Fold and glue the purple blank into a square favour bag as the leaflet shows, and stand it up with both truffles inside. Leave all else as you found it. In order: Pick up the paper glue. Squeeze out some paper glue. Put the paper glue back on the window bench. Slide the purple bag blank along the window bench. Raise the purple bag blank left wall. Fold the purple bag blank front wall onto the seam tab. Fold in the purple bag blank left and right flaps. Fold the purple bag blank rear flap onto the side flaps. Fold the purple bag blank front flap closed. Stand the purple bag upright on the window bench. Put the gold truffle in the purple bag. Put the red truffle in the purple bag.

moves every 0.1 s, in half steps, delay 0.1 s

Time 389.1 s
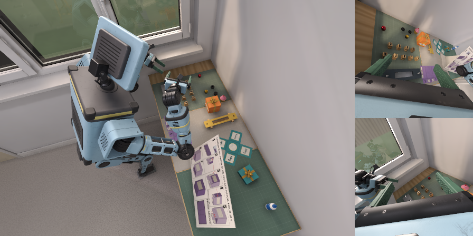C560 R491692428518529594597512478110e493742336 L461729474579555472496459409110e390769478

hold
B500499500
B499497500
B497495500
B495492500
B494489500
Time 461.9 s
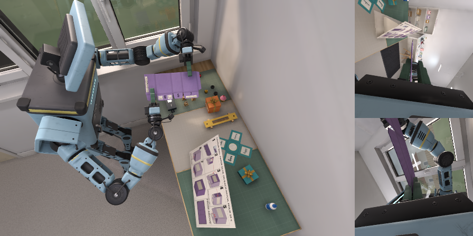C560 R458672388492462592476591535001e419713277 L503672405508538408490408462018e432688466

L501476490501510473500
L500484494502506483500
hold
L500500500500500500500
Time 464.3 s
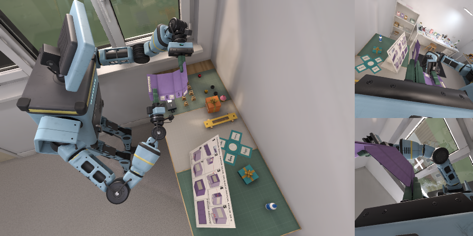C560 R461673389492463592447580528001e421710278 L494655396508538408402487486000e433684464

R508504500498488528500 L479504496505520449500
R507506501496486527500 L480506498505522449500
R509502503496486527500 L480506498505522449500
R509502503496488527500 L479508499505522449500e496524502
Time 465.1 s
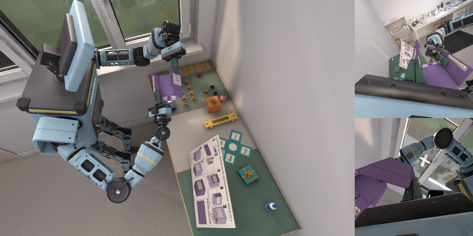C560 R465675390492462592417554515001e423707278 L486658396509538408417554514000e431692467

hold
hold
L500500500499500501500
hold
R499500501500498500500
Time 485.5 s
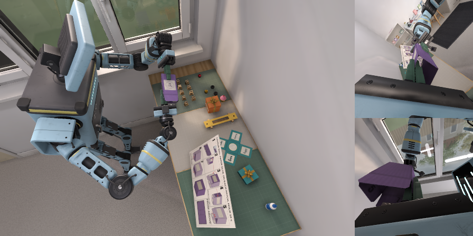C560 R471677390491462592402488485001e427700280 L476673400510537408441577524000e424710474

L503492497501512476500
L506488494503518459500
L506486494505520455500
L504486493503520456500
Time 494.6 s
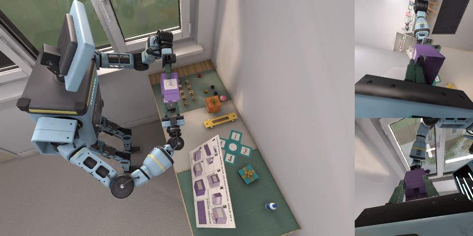C560 R479690383491462592402489486045e427704281 L477669399509536407485593534000e426707472

R504490493
R504490496
R504492498
hold
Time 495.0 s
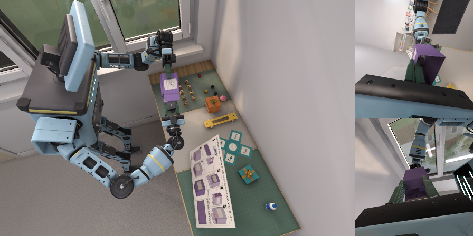C560 R480688382491462592402489486045e427703281 L477669399509536407485593534000e426707472

hold
hold
R500498500
R501494501
R504490501
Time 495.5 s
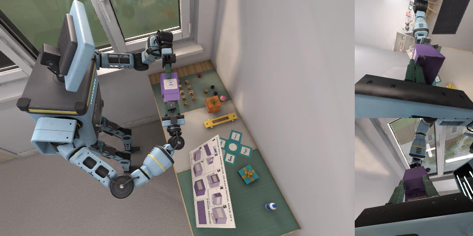C560 R480687382491462592402489486045e427703281 L477669399509536407485593534000e426707472

R504488501
R503488503
R502490504
R503490506
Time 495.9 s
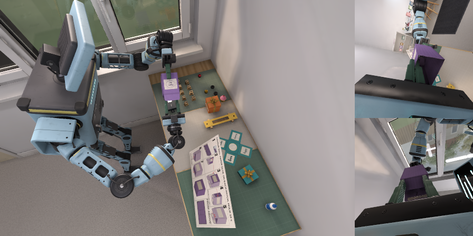C560 R481685382491462592402489486045e428702281 L477669399509536407485593534000e426707472

R503490506
R503490506
R502492507
R500494508
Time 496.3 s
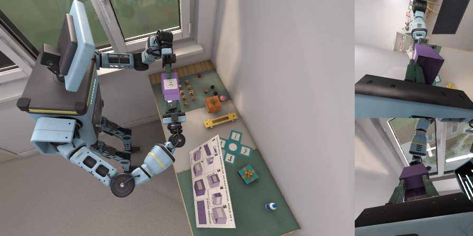C560 R481683383491462592402489486045e428701282 L477669399509536407485593534000e426707472

R500496508
R499496507
R500496508
R499494510
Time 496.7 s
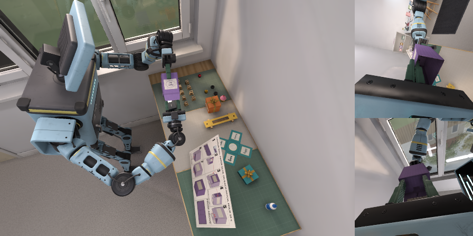C560 R481682385491462592402489486045e429701283 L477669399509536407485593534000e426707472

R499500499 L500500500
L500502497
hold
hold
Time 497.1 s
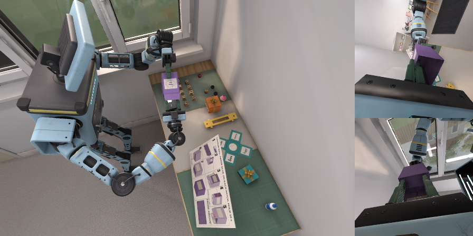C560 R481682385491462592402489486045e429701283 L477669399509536407485593535000e426707472

hold
hold
hold
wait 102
R501506484
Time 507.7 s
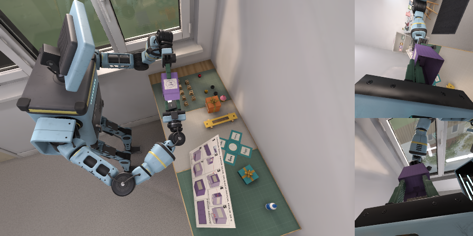C560 R481682385491462592402489486045e429701283 L477669399509536407485593535000e426707472

R504512467497500500500
R506510456
R506498453
R510474460
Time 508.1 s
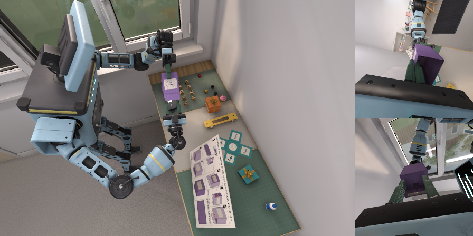C560 R482684378491463592402489486045e426700278 L477669399509536407485593534000e426707472

R513450469
R510448481
R505462491
R503480497
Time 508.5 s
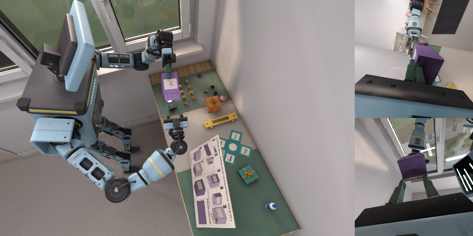C560 R484674372491463592402489486045e426695276 L477669399509536407485593534000e426707472

R503492500
hold
hold
hold
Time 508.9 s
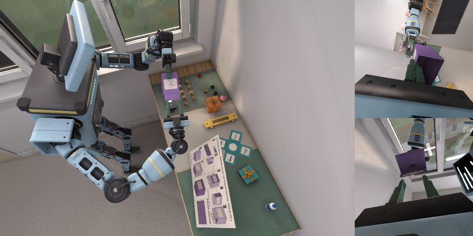C560 R484673371491463592402489486045e426695276 L477669399509536407485593534000e426707472

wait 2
R497494511
R493488521503500500500
R493498519
R496514510
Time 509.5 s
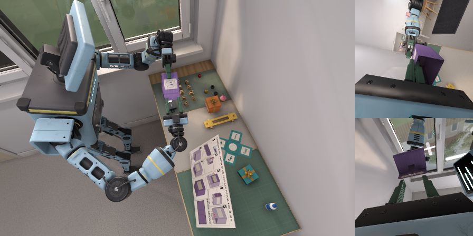C560 R483672375491462592402489486045e427695278 L477669399509536407485593534000e426707472

R497518509
R495518511
R495516517
R495512520
